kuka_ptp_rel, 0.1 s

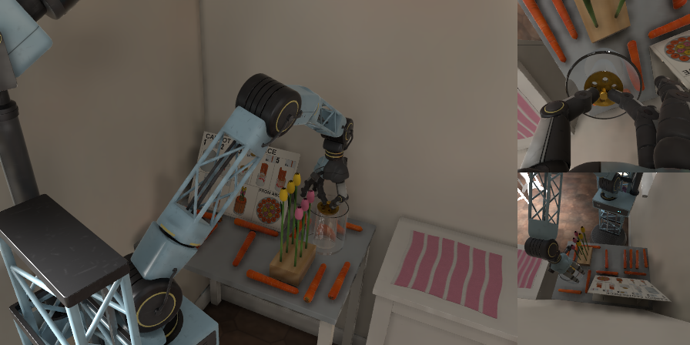R joints 12 39 18 86 -14 57 -71, 810 6 924, 0 0 -100, 14 99 0, 13, tips 0 -20 175, 30 95 177, 0 17 178, -30 94 176. Torso joints 414. Base. Camera -316 -678 1806, 64 57 -51, 68 -74 2

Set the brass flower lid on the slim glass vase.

GRIP(28.3)
SET_thumb({thumb_x 0.0, thumb_y -3.2, thumb_z 0.0})
SET_index({index_x 0.0, index_y 11.1, index_z -6.1})
SET_middle({middle_x 0.0, middle_y 3.1, middle_z 0.0})
SET_ring({ring_x 0.0, ring_y 12.2, ring_z -7.1})
